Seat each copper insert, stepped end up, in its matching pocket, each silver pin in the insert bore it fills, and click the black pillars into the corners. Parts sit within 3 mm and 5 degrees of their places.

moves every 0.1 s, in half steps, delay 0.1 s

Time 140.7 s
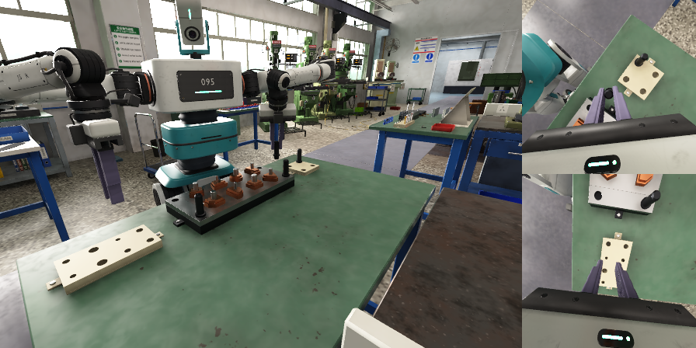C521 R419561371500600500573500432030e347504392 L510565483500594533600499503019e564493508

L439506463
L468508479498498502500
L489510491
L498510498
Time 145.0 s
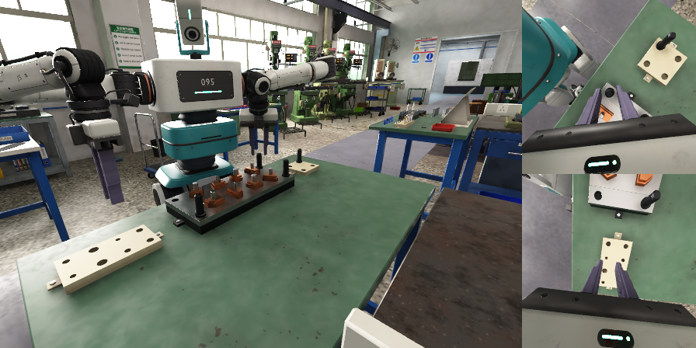C521 R418561371500600500573500432030e347504392 L498563477499595532600500504036e560490499

L560476547508500501500
L587490566510500501500
L602498579512500501500
L607500584512500499500e509522633
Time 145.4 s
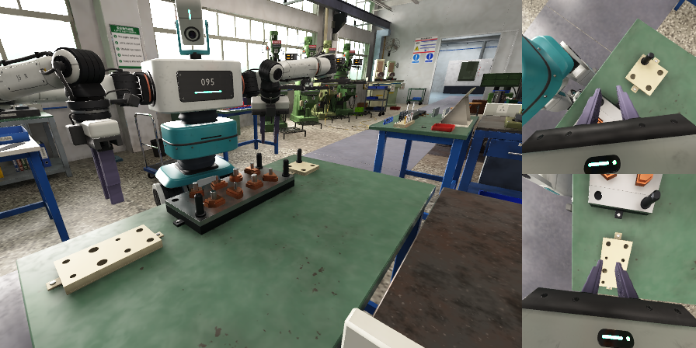C521 R419561371500600500573500432030e347504392 L514558488498593537600501504036e566493523

L605506581512500499500
L600518577512500499500
L585538566512502497500
L555560541
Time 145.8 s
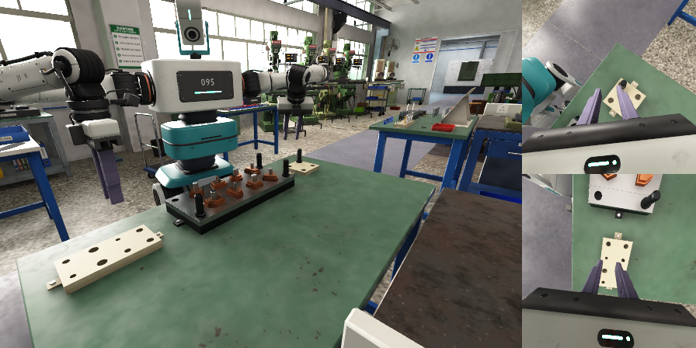C521 R419561371500600500573500432030e347504392 L538562507497589545600501504036e564500547

L526570520504502498500
L511570507
L504560500500500498500
L500538500
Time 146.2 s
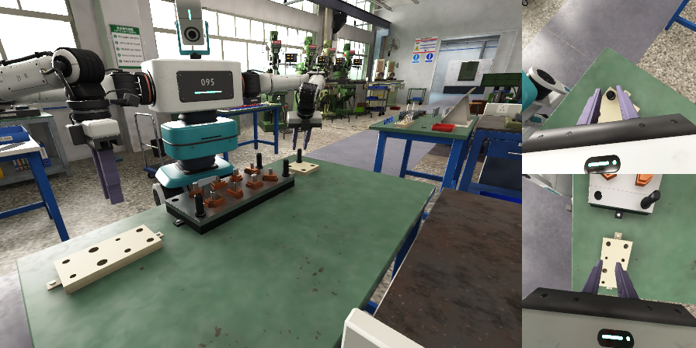C521 R419561371500600500573500432030e347504392 L542577509498588547600501504036e564505548

L500518500
L500506498
hold
L500500500
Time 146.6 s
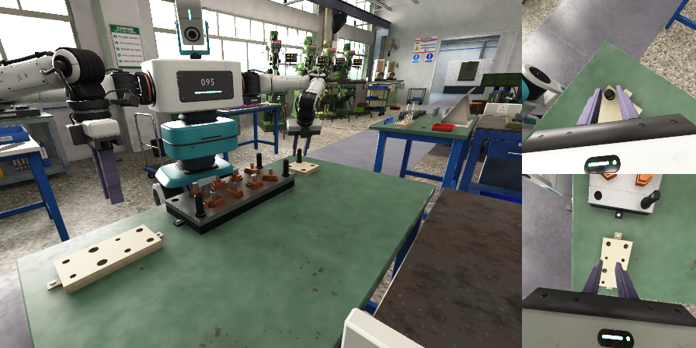C521 R419561371500600500573500432030e347504392 L542579509498588547600500504036e564505548

hold
L500500500500500500464
hold
hold
hold
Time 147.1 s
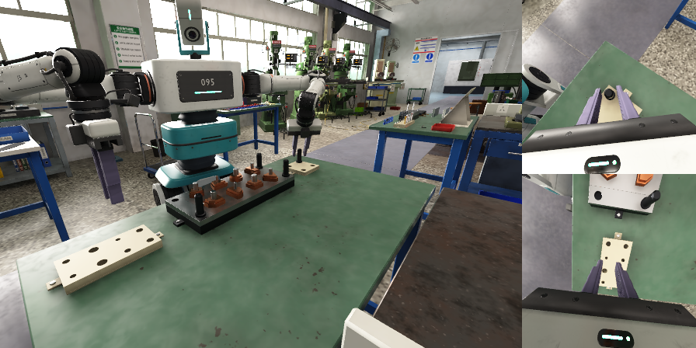C521 R419561371500600500573500432030e347504392 L542579509498588547600500504023e564505548

hold
hold
L500496500
L500486500
L496464498500498500500e498482500
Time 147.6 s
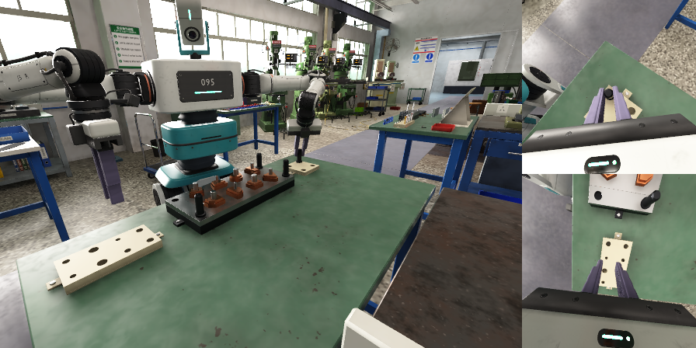C521 R419561371500600500573500432030e347504392 L542579509498588547600500504019e564505548

L487430489500496500500
L470402471500488500500
L441394445502474500500
L414410422502464500500
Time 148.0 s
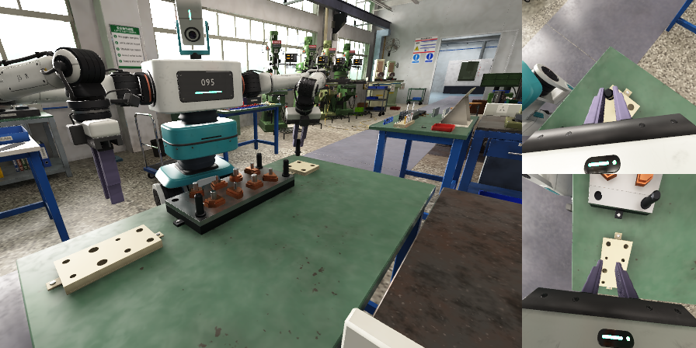C521 R419561371500600500573500432030e347504392 L537562505495589546599500511019e565498542

L399444409502460500500e507454392
L394472402500456502500e499464394
L394490400500454502500e493474399
L392498400500454502500e485480400
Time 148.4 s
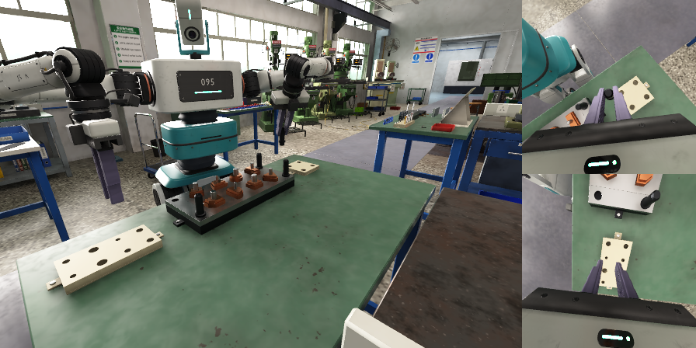C521 R419561371500600500573500432030e347504392 L515551485481588543591500541019e565490518

L392502398500454502500e478484404
L392502398498452502500
L392500398498452500500
L395500397498454500500
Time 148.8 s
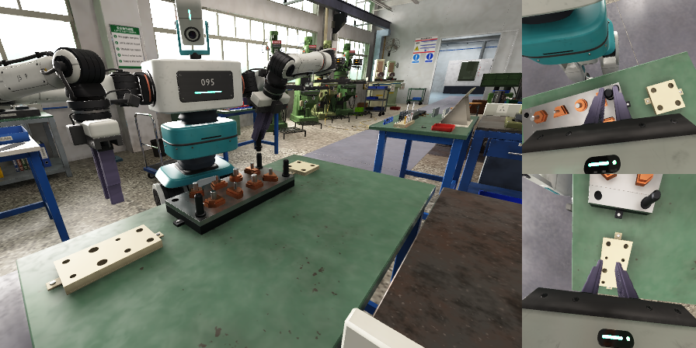C521 R419561371500600500573500432030e347504392 L491551463467588534572499570019e558486497

L395500395498454502500
L395500395498454502500
L395500397498454502500
L395500397498454502500
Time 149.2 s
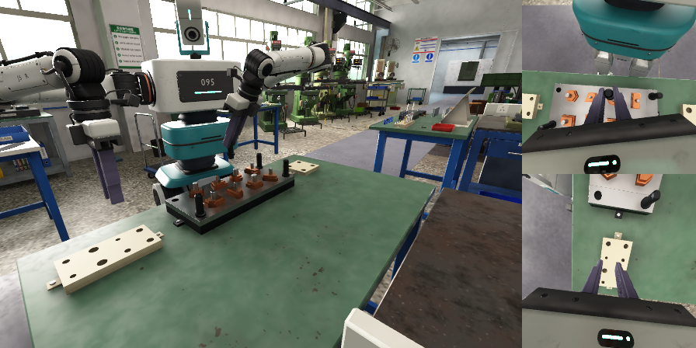C521 R419561371500600500573500432030e347504392 L467551441458588522544499590019e546483478

L397500395498454500500
L401502397498454500500
L406508402498456502500
L421518417498464502500
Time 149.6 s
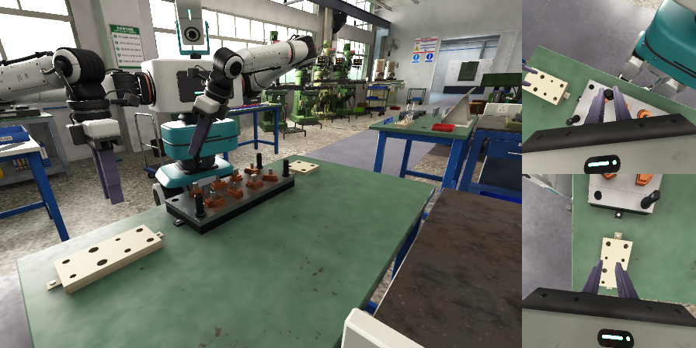C521 R418561371500600500573500432030e347504392 L442552417454588505508499600019e528481464

L451536446498476502500
L476554472496486500500
L491562487
L498556498
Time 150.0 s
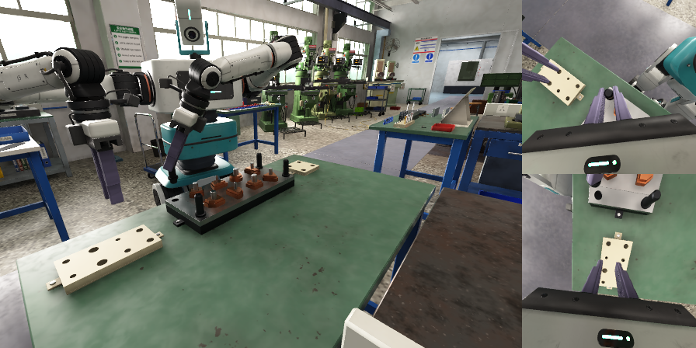C521 R419561371500600500573500432030e347504392 L435562409453588498496500600019e521484459

L500536498
L500518500
hold
L500500500
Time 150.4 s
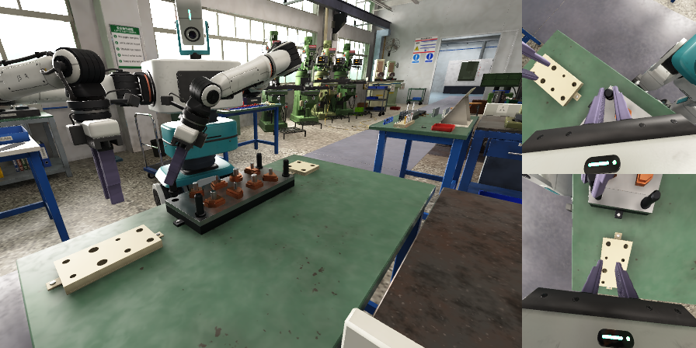C521 R419561371500600500573500432030e347504392 L435568409453589498496500600019e521487458

hold
hold
L500506500
L500514500
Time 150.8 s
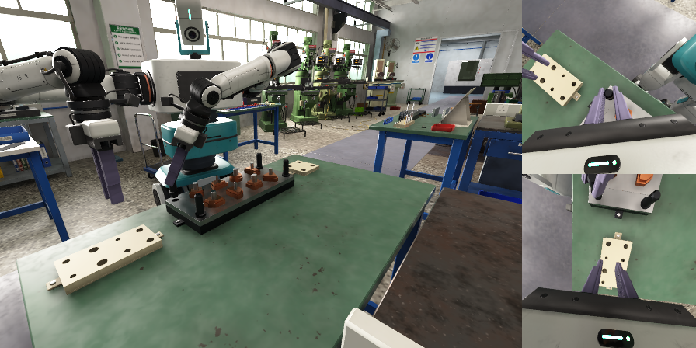C521 R418561371500600500573500432030e347504392 L435569409454589498496500600019e520487458

L500516500500500502500
L500516500
L500516500
L500514500
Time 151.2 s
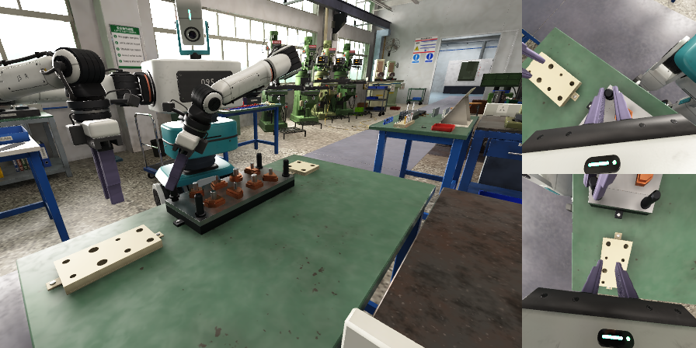C521 R418561371500600500573500432030e347504392 L435573409453588498496500600019e521490458

L500510500
L500508500
L500506500
L500508500
L500508500
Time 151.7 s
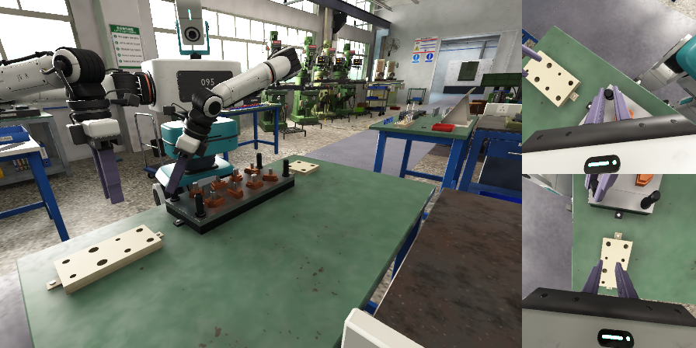C521 R419561371500600500573500432030e347504392 L435574409453588498496500600019e520491458

hold
L500502500
L500496500
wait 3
L500496500500500500529
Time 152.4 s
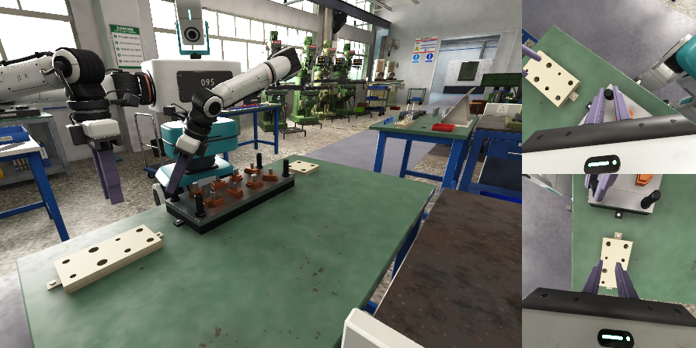C521 R418561371500600500573500432030e347504392 L435574409453588498496500600019e521490458

hold
hold
hold
hold
hold
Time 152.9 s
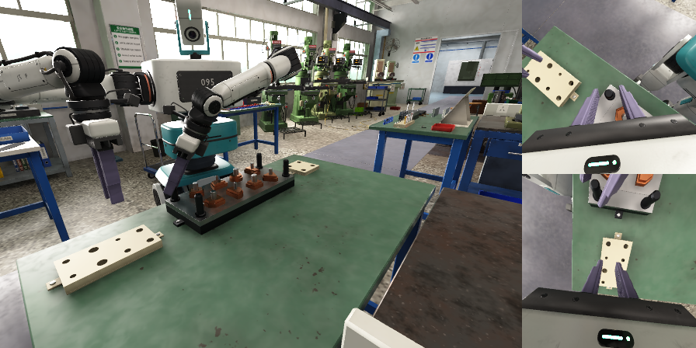C521 R419561371500600500573500432030e347504392 L435573409453588498496500600048e521490458

L500496500
L500486500
L500460500
L502424500
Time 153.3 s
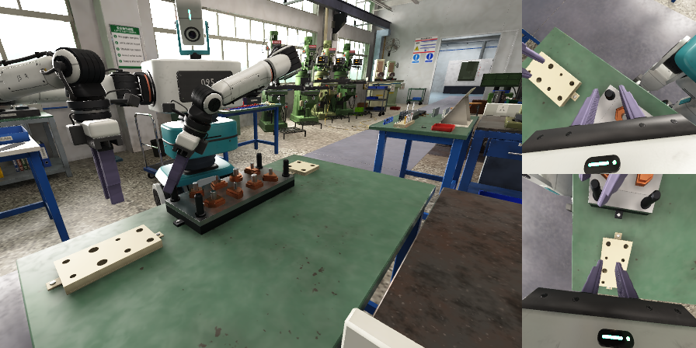C521 R419561371500600500573500432030e347504392 L435569409453588498496500600048e521488458

L502406500
L500408500
L500430500
L500464500
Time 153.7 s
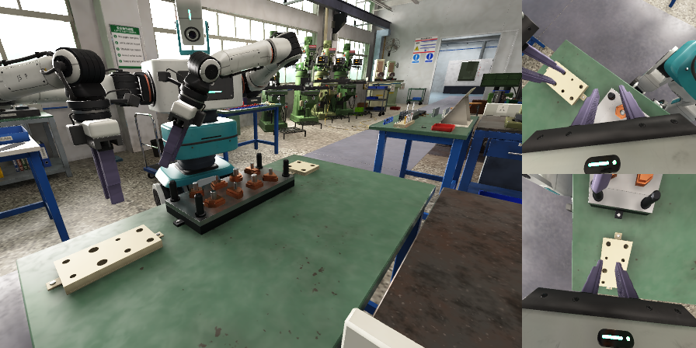C521 R418561371500600500573500432030e347504392 L435549409453588498496501600048e521479462

L500490500
hold
L498504500
hold
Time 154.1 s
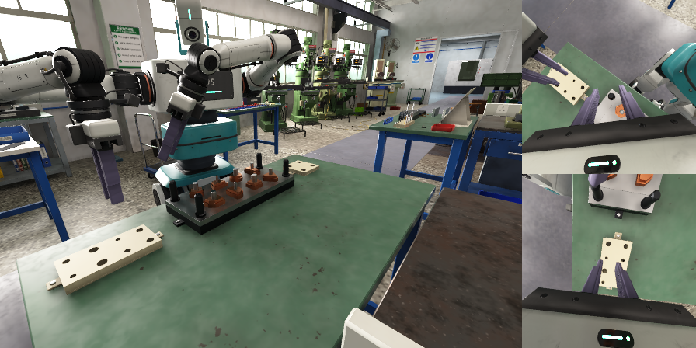C521 R418561371500600500573500432030e347504392 L435548409453588498496500600048e521478462

L500504500
hold
hold
hold
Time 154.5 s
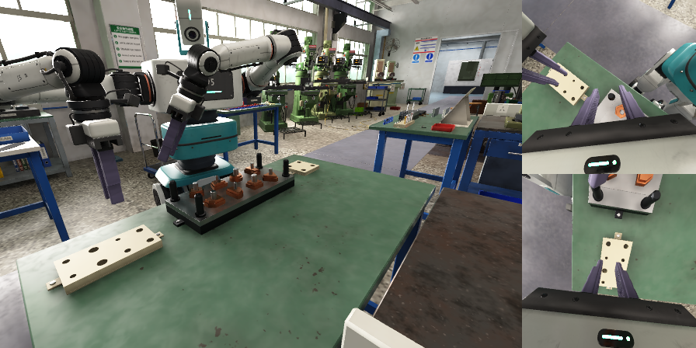C521 R419561371500600500573500432030e347504392 L435549409453588498496500600048e521478462

hold
hold
hold
hold
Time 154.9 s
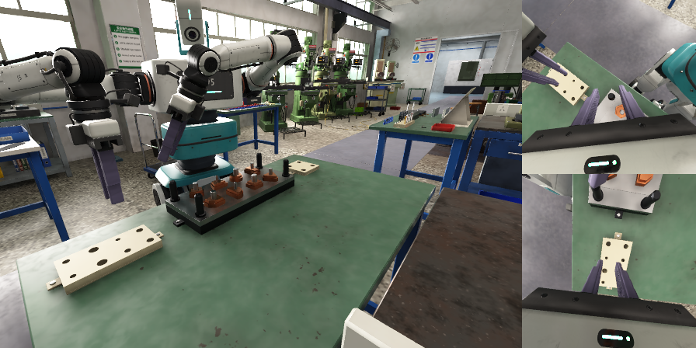C521 R418561371500600500573500432030e347504392 L435549409453588498496500600048e521478462

hold
hold
hold
hold
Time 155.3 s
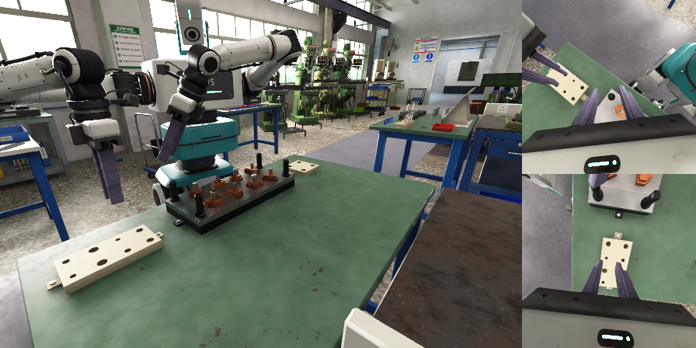C521 R418561371500600500573500432030e347504392 L435549409453588498496500600048e521478462

done
